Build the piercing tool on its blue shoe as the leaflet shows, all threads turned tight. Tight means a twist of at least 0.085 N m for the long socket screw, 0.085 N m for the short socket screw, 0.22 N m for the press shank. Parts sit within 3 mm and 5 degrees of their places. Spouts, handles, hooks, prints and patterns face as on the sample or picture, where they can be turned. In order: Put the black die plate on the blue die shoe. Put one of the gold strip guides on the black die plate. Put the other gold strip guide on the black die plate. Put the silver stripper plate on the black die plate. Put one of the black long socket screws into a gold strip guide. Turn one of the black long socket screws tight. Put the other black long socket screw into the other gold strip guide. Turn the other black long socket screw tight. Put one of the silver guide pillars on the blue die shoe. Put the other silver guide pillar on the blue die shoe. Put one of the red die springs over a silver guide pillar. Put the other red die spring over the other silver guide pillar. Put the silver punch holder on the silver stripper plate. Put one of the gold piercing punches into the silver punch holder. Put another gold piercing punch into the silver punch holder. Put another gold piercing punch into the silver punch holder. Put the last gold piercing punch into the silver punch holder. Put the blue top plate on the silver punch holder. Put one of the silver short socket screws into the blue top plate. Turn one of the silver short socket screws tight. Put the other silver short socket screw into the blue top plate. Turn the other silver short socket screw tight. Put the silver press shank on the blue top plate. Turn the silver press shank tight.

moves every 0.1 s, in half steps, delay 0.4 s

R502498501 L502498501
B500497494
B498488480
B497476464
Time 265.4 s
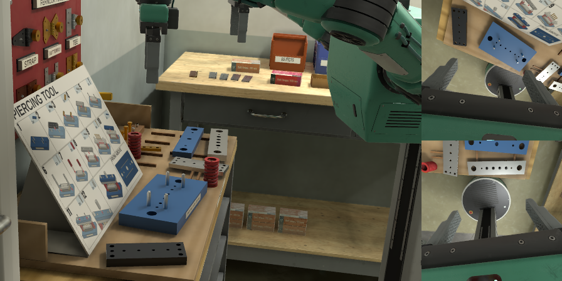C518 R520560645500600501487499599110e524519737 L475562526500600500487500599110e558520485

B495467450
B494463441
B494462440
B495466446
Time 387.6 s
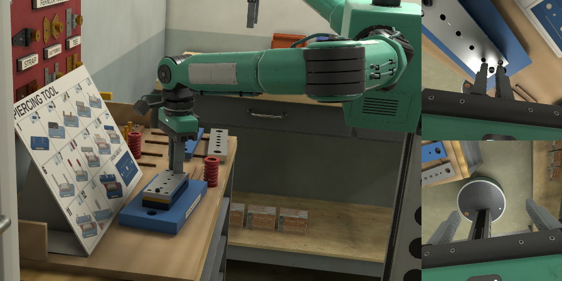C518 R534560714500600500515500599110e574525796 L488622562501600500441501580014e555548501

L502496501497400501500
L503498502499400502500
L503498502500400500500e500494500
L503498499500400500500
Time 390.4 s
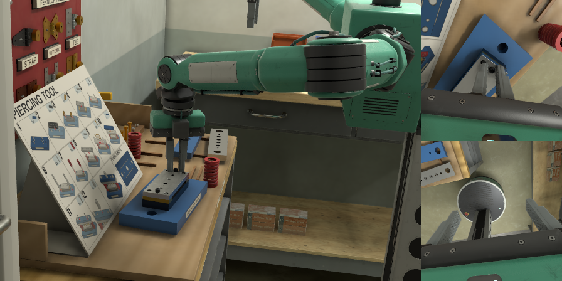C518 R534560714500600500515500599110e574525796 L488622562501600500597499522009e555547501

L502498501502594501500e495494504
L502498501502600501500
L502498501502604501500
L502498501502602501500
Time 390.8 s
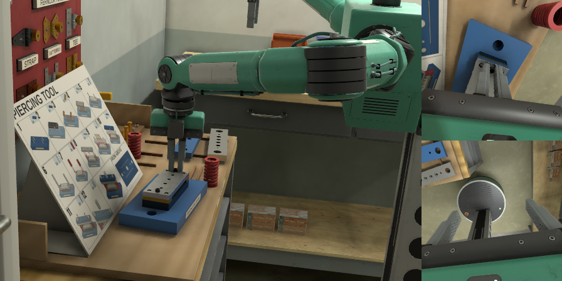C518 R534560714500600500515500599110e574525796 L488622562501600500598499479008e555548501

L502498501502602501500
L502498501502602501500e500494500
L503498502502602501500
L503498502502602501500
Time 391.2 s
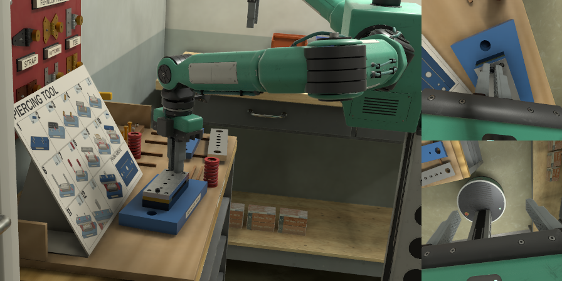C518 R534560714500600500515500599110e574525796 L488622562502600500555500416008e555548501

L503498502502602501500
L503498502503602499500e496498502
L503498502503602499500
L503498502503602499500
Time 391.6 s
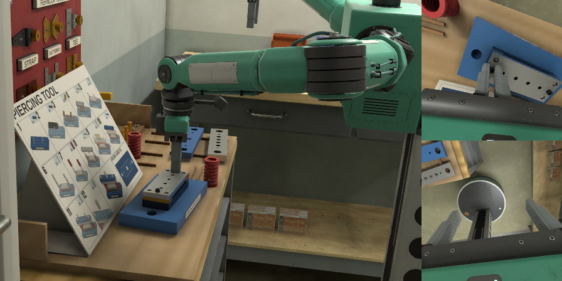C518 R534560714500600500515500599110e574525796 L488622562501600500480500402008e555548501

L503498502502602501500e496498502
L503498502502602501500
L503498502501602498500
L503498502501602498500
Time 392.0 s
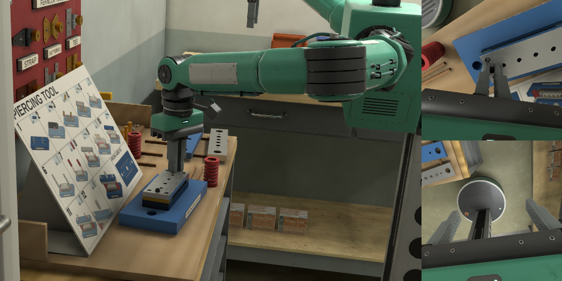C518 R534560714500600500515500599110e574525796 L488622562501600500417501445008e555548501

L503498502503602499500e495494504
L503498502503602499500
L503498502500602500500
L503498502502602501500
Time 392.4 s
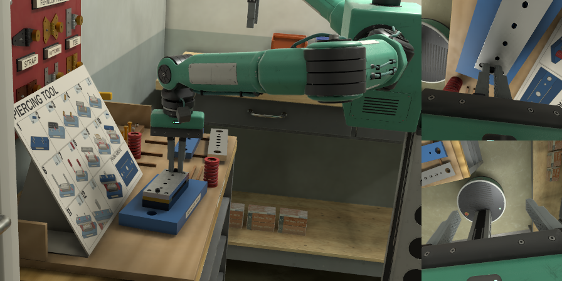C518 R534560714500600500515500599110e574525796 L488622562502600500402501519008e555549501

L503498502502602501500
L503498502500604500500e497498501
L503498502500600500500
L503498502501582498500
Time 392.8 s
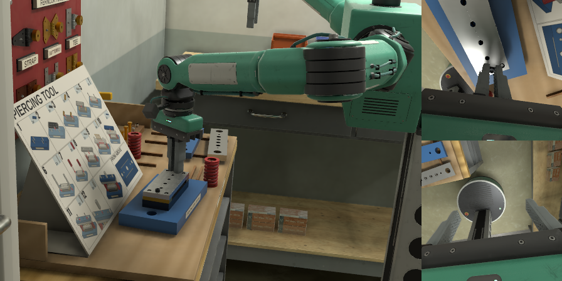C518 R534560714500600500515500599110e574525796 L488622562501600500444501583008e555549501

L503498502501558498510
L503498502500526500506
L502498501500498500500e496492502
L503498499500482500500
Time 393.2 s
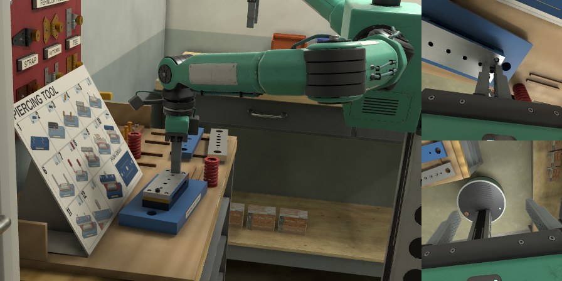C518 R534560714500600500515500599110e574525796 L488622562501600500513500599008e555549501

L500496500500472500500
L502498501500458500500
L502498501500440500500
L503496499500422500500
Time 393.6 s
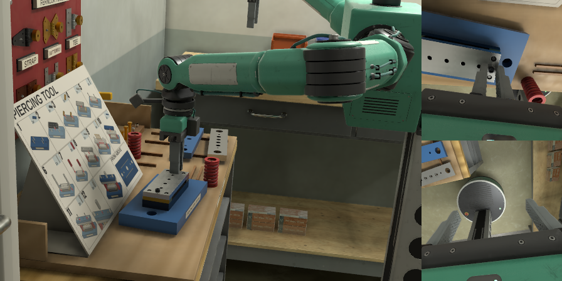C518 R534560714500600500515500599110e574525796 L488622562501600500519500598014e555548501

L503496499499408502500e499494502
L503498502497400501500
L502498501498398499500
L502498501500398500500
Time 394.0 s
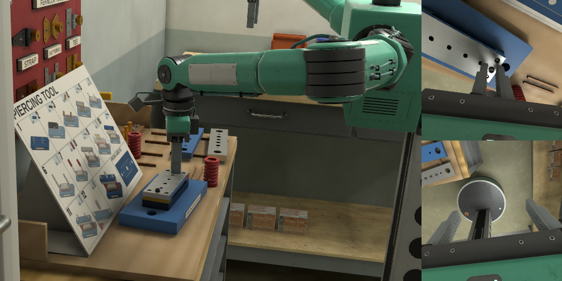C518 R534560714500600500515500599110e574525796 L488622562502600500474500597014e555549501

L502498501500400500500e495494504
L502498501500400500500
L502498501497400501500
L503498499497400501500
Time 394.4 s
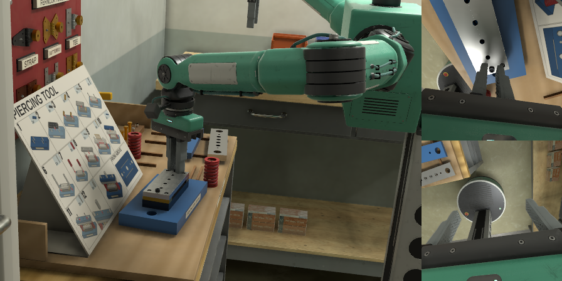C518 R534560715500600500515500599110e574525796 L488622562502600500414501551014e555549501

L502496501500400500500e500496500
L504498501500400500500
L502498501498398499500
L502498501498398499500
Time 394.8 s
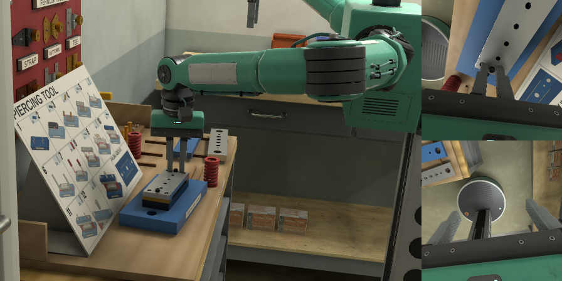C518 R534560714500600500515500599110e574525796 L488622562502600500403502478014e555548501

L502496501497400501500e496494502
L503498499497400501500
L502498501499400502500
L502498501500400500500e496500502
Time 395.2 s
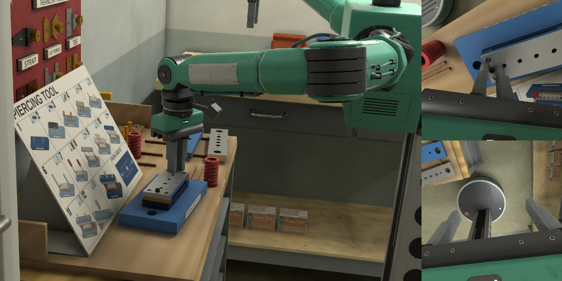C518 R534560714500600500515500599110e574525796 L488622562502600501446502416014e555548501

L502498501500400500500
L502498501498400499500
L503498499498400499500e495492504
L503498499497400501500
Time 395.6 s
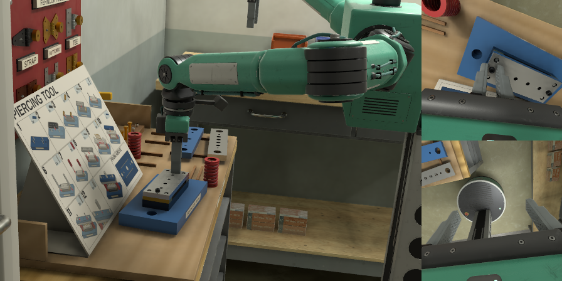C518 R534560714500600500515500599110e574525796 L488622562501600501520501402014e555548500

L502496501497400501500
L503498502500400500500
L502498501500402500500e496496502
L502498501500418500500
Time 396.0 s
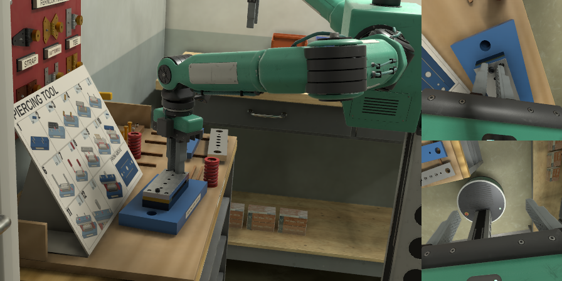C518 R534560714500600500515500599110e574525796 L488622562501600500582499443014e555547501

L502496501498440499500
L503498499498468499500
L502498501500490500500
hold
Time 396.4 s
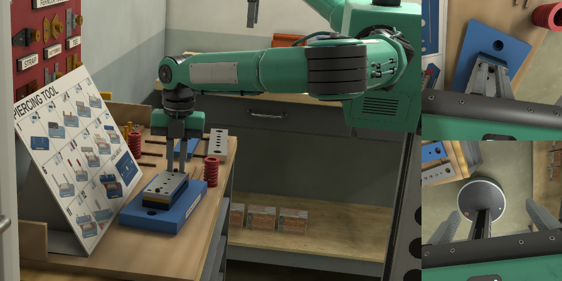C518 R534560714500600500515500599110e574525796 L487621562501600501599499510014e555547501

hold
L503498499499510502486
L503498499499522502500
L503498499500540500500
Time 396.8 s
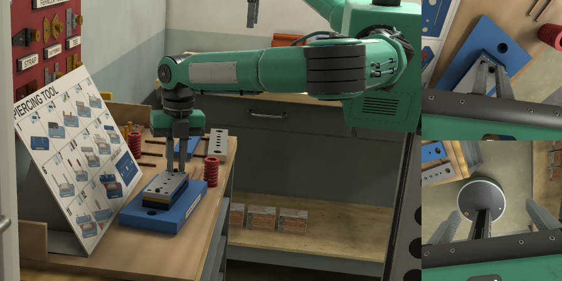C518 R534560714500600500515500599110e574525796 L488622562501600500597499525014e555547501

L503498499500558500500
L502498501502578501500e495498504
L502498501502594501500
L502498501502602501500
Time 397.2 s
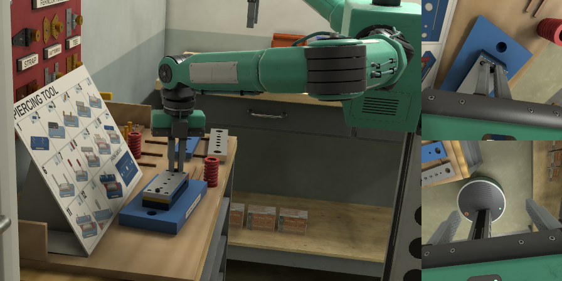C518 R534560715500600500515500599110e574525796 L488622562501600500600499508008e555548501

L502498501502604501500e495494504
L502498501502602501500
L502498501502600501500
L502498501502602501500
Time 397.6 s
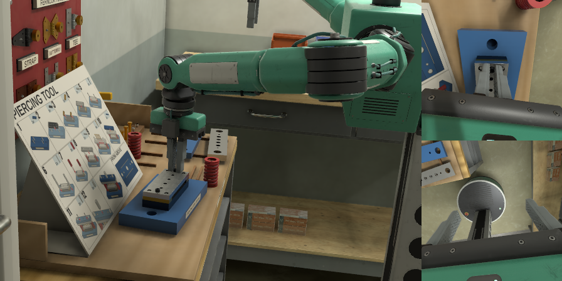C518 R534560714500600500515500599110e574525796 L488622562501600500582499443008e555548500

L502498501502602501500
L502498501502602501500e495494504
L502498501502602501500
L502498501503602499500
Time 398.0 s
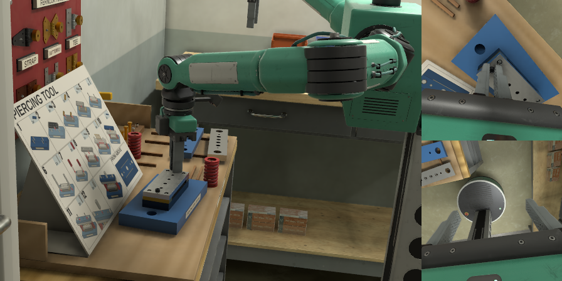C518 R534560714500600500515500599110e574525796 L488622562501600501519500402008e555548501

L502498501503602499500
L503498502502602501500
L503498502502602501500e496498502
L503498502503602499500
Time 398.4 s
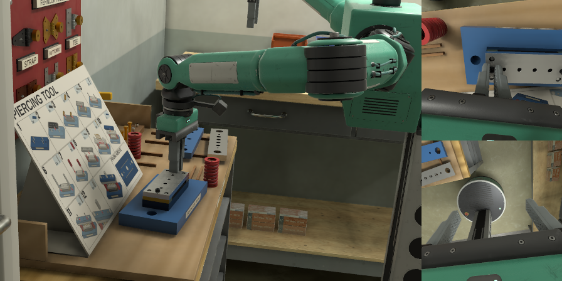C518 R534560714500600500515500599110e574525796 L488622562502600500444501417008e555548501

L503498502503602499500
L503498502502602501500e495496504
L503498502502602501500
L503498502500602500500
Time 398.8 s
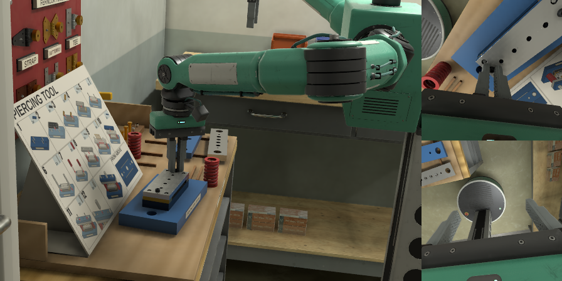C518 R534560714500600500515500599110e574525796 L488622562502600501402502481008e555548501

L504500501500602500500
L504500501500602500500e496498502
L503500499501602498500
L502500501501602498500
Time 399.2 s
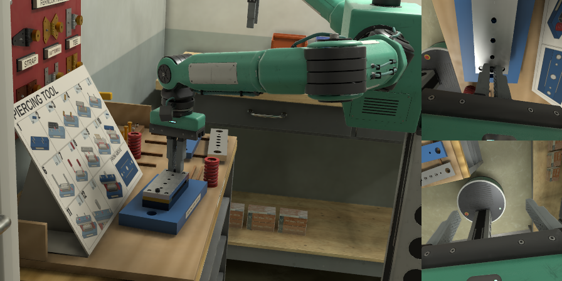C518 R534560714500600500515500599110e574525796 L488622562502600500417501556007e555548501

L502500501503596499500e496498502
L502498501500486500500
hold
hold
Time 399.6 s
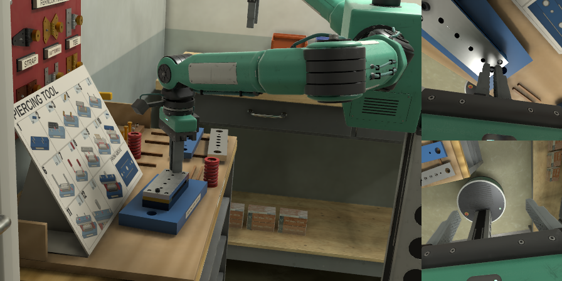C518 R534560715500600500515500599110e574525796 L488622562502600500480501598007e555549501

hold
hold
L503498499500494500510
L503498499500488500507
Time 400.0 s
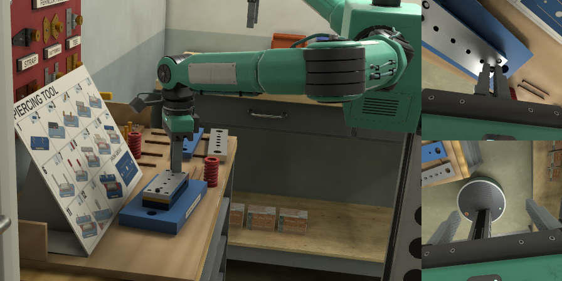C518 R534560714500600500515500599110e574525796 L488622562502600500474501597007e555548501

L502498501499480502500
L502498501499472502500
L502498501500458500500
L502498501500442500500
L502498501497428501500
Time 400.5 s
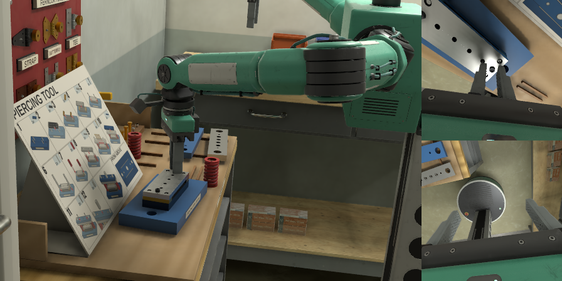C518 R534560714500600500515500599110e574525796 L488622562502600500468501595014e555549501

L502498501497416501500e496492502
L502498501499412502500
L502496501499412502500
L504498501498410499500
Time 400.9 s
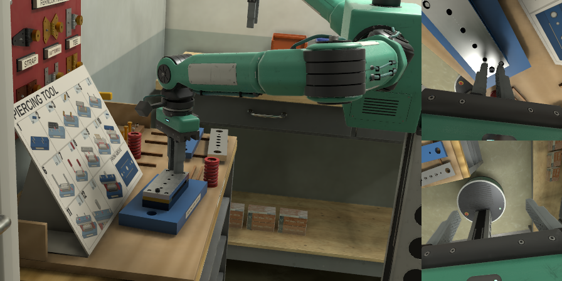C518 R534560714500600500515500599110e574525796 L487622562502600500436501576014e554549501

L503498499498414499500
L502498501499426502500e495492504
L502498501499442502500
L502496501500468500500
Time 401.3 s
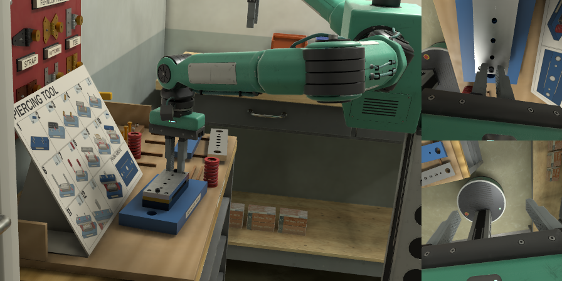C518 R534560714500600500515500599110e574525796 L488622562502600499402502520014e554549501

L503498499500490500500
hold
L502498501
L502496501500502500486
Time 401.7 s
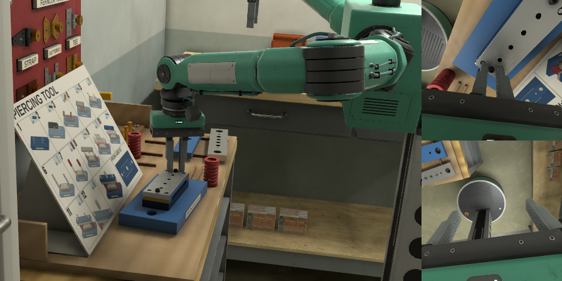C518 R534560714500600500515500599110e574525796 L488622562502600500405502470014e554548501

L502498501501510503500
L502498501501524506500
L502498501501554503500
L502498501500586500500
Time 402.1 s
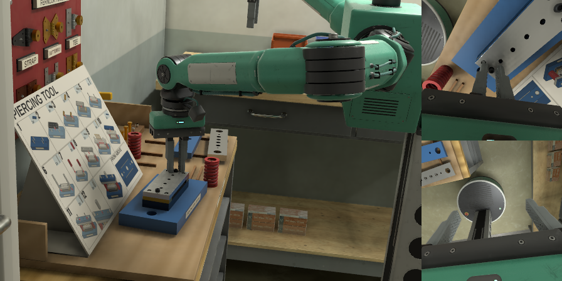C518 R534560714500600500515500599110e574525796 L488622562502600500405502468012e554548501

L502498501500598500500
L502500501500598500500e496496502
L502500501500598500500
L502500501500602500500
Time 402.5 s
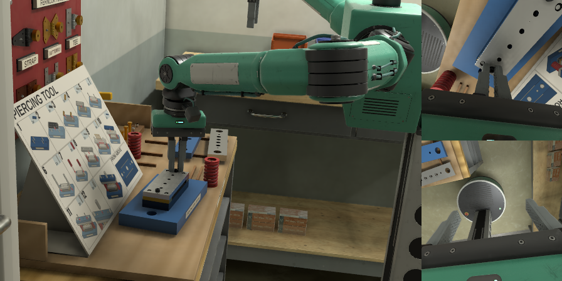C518 R534560714500600500515500599110e574525796 L488622562500600500400500499008e555549500

L502500501500602500500
L502500501500602500500e496496502
L502500501500602500500
L503500502500602500500
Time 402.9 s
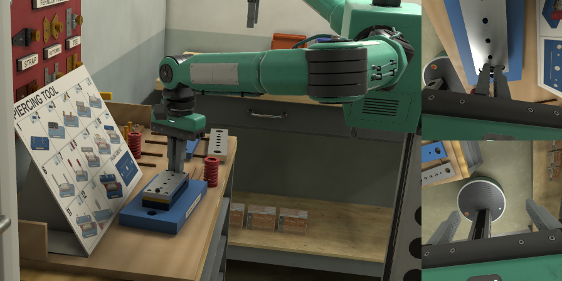C518 R534560714500600500515500599110e574525796 L488622562500600500426500567007e555549500

L503500502500600500500
L502500501500594500510e496496502
L502500501500566500507
L502498501500534500500
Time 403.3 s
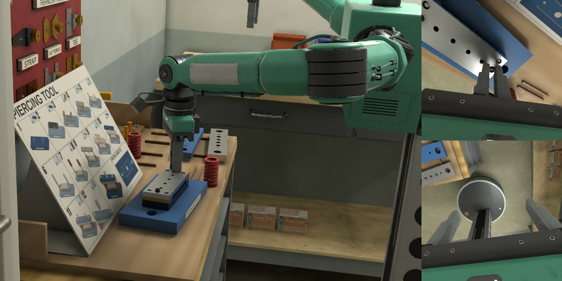C518 R534560714500600500515500599110e574525796 L487622562500600500494500600008e555549500

L504496501500518500500
L503496499500514500500
hold
L502498501
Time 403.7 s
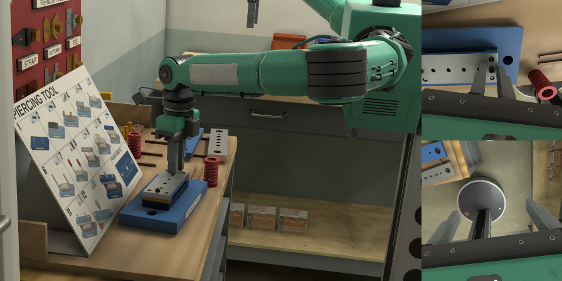C518 R534560714500600500515500599110e574525796 L487622562500600500550500587014e555549500

hold
hold
L502486501
L499472504502500501500
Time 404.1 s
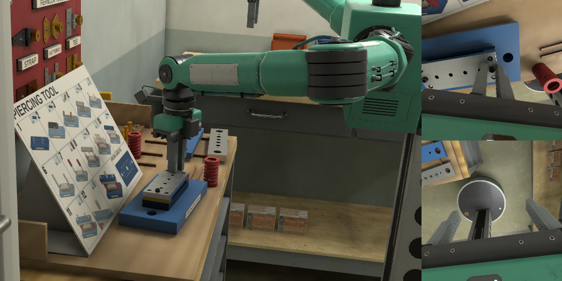C518 R534560714500600500515500599110e574525796 L488622562501600500556500583014e555549500

L490468522502496504500
L477470540503492507500
L462472563504488508500
L453476579506488509506e438470542
L452478586506488509500e432470550
